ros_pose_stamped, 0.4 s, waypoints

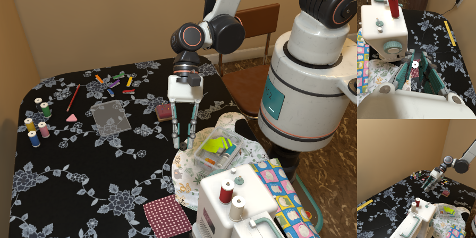R 535 246 305, 21 68 -70, 96 -29 1, 19. Camera 706 794 942, -20 -69 -70, -96 26 1
pose: {position: {x: 0.5351, y: 0.2463, z: 0.3053}, orientation: {x: -0.742, y: -0.549, z: -0.312, w: 0.226}}
gripper: {position: 0.0193}

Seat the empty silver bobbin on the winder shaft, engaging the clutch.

pose: {position: {x: 0.4541, y: 0.3360, z: 0.3445}, orientation: {x: -0.691, y: -0.610, z: -0.292, w: 0.256}}
gripper: {position: 0.0000}
